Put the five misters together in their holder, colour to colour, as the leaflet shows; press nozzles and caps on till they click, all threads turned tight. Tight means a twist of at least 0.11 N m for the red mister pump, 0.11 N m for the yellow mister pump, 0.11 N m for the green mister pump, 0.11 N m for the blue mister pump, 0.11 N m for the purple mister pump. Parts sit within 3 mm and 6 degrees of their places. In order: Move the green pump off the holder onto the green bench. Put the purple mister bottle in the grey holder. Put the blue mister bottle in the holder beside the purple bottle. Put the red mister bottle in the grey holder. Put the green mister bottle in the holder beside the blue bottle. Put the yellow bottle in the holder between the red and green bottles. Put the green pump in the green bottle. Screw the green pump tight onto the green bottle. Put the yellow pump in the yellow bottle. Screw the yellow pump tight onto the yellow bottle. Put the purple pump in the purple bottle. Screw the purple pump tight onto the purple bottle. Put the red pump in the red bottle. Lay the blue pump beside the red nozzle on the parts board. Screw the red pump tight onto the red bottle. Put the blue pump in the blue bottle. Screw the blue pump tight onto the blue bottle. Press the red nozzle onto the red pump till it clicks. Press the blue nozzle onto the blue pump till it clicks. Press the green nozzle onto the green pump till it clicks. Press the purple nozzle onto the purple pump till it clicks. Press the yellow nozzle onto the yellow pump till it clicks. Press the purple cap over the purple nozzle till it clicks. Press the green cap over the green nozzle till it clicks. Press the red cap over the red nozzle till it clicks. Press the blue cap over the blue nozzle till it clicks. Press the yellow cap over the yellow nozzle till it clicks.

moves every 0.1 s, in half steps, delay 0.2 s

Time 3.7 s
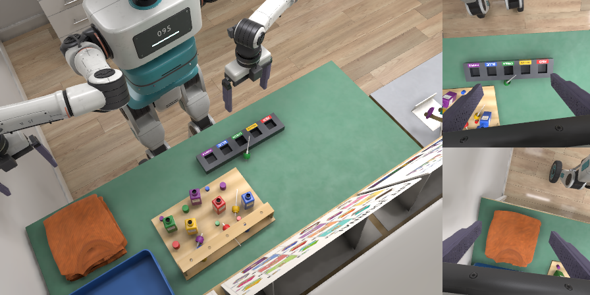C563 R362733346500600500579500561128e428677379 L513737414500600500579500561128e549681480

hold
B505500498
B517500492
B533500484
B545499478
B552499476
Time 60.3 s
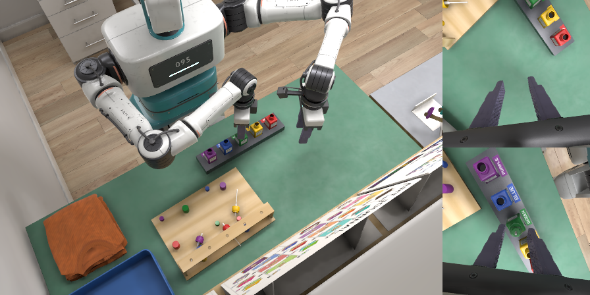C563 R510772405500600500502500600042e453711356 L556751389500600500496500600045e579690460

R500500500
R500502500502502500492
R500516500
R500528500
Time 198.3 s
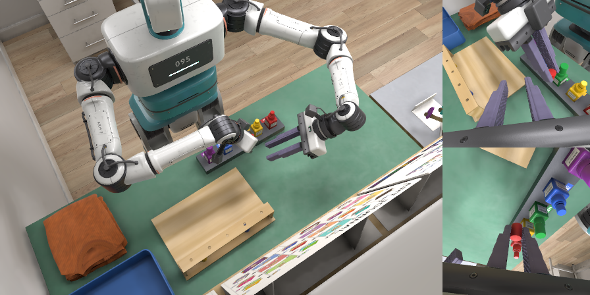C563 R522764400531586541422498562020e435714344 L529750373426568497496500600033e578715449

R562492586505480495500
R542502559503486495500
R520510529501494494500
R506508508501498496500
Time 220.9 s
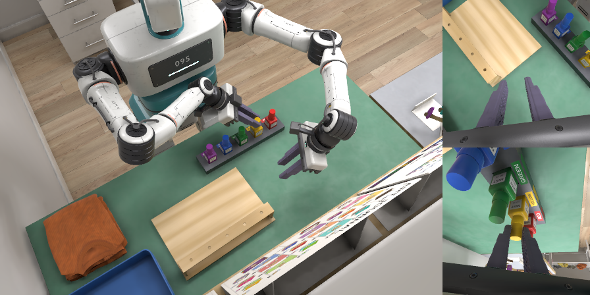C563 R524771413567574502496500600020e444693351 L538750358459591498497500600033e569703433

hold
R500498500
hold
R500500500
R500508500
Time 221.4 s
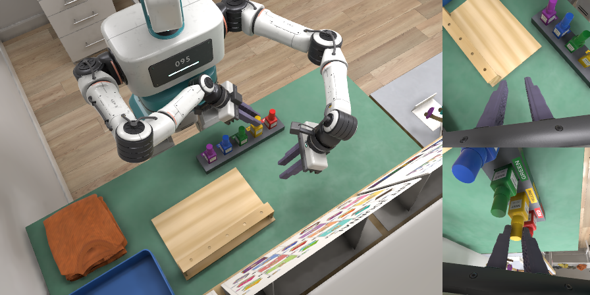C563 R524768413567574502496500600020e444691351 L538750358459591498497500600033e569703433

R498518500500500500513
hold
R500504500
hold
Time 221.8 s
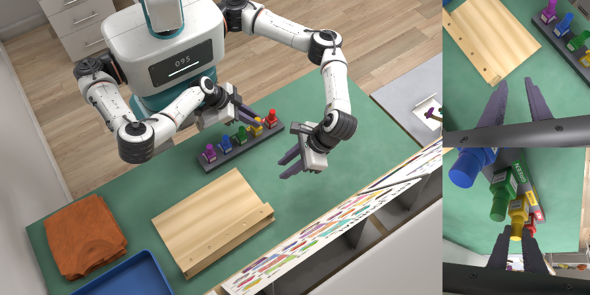C563 R524771413567574503496500600024e444693351 L538750358459591498497500600033e569703433

R498500500
R494492501
R486484499
R474468498503504505500
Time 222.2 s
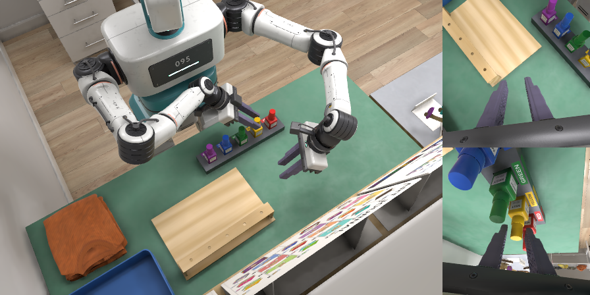C563 R524770413567574502496500600033e444693351 L538750358459591498497500600033e569703433

R464452494509512512500
R462442485519528525500e466458494
R462434477527544535500e474492488
R458432470531554544500e483498492
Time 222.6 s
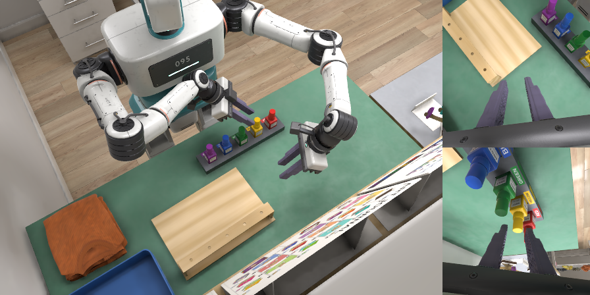C563 R516760411559580501508493599033e438685350 L538750358459591498497500600033e569703433

R446434459532568557500e491476504
R439446455527580562500
R436476456517580557500
R445502462509566547500
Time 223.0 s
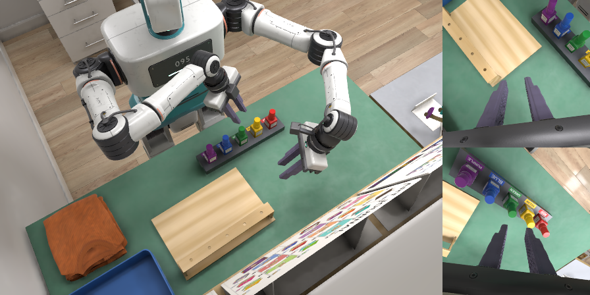C563 R507747404530596500553484583033e435683349 L538750358459591498497500600033e569703433

R470516479503540530500
R492518492499518512500
R498512500
R500502500500500502500
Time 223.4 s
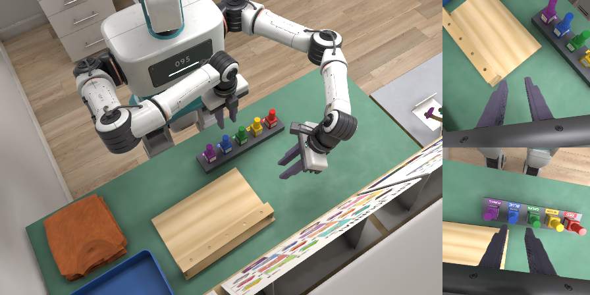C563 R498748398500600500585500553033e438680352 L538750358459591498497500600033e569703433

R500500500
hold
hold
hold
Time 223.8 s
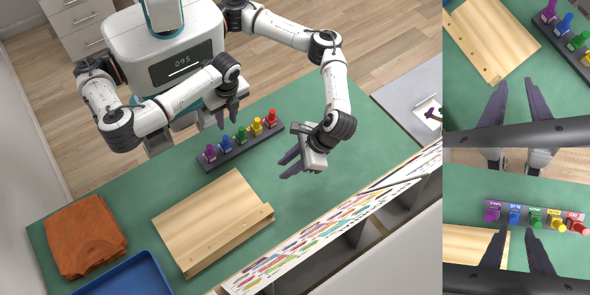C563 R497749398499600500585501553033e438680352 L538750358459591498497500600033e569703433

hold
hold
hold
hold
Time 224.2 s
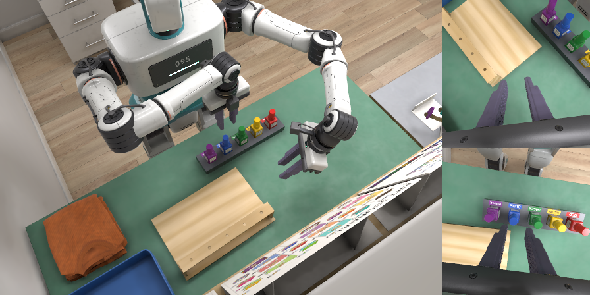C563 R497749398499600500585501553033e438680352 L538750358459591498497500600033e569703433

hold
hold
hold
hold
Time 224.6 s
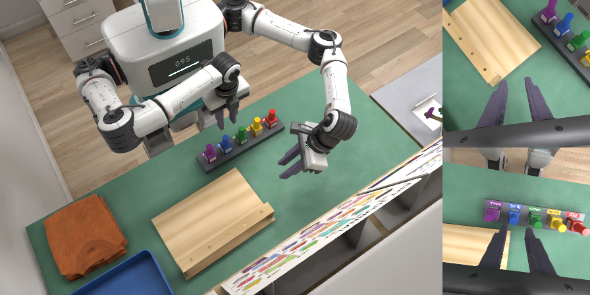C563 R497749398499600500585501553033e438680352 L538750358459591498497500600033e569703433

done
